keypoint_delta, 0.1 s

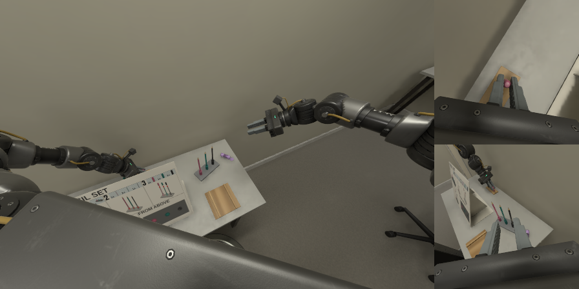R 143 443 433, -85 52 9, 10 -1 99, 26. L -410 725 384, 30 91 30, 70 0 -72, 12. Base. Head 14 52. Camera 769, 0 78 62, 100 0 0

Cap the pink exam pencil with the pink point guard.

R500500500 L503478500491500507508500490 B500500500
